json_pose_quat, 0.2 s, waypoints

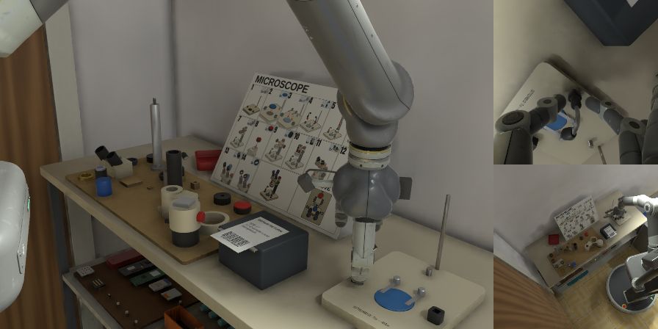R 644 51 57, 5 7 -100, 51 86 8, 29, tips 0 -27 176, 30 115 165, 0 25 178, -30 112 167. Base. Camera 225 -547 473, 33 88 -34, 94 -35 1
{"arm": {"position": [0.644, 0.051, 0.057], "rotation": [0.015, 0.264, 0.964, 0.039], "gripper": 0.029, "thumb": [0.000, -0.027, 0.176], "index": [0.030, 0.115, 0.165], "middle": [0.000, 0.025, 0.178], "ring": [-0.030, 0.112, 0.167]}, "base": [0.000, 0.000, 0.000]}

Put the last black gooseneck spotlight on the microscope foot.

{"arm": {"position": [0.644, 0.051, 0.066], "gripper": 0.030, "thumb": [0.000, -0.028, 0.176], "index": [0.030, 0.122, 0.159], "ring": [-0.030, 0.124, 0.157]}}
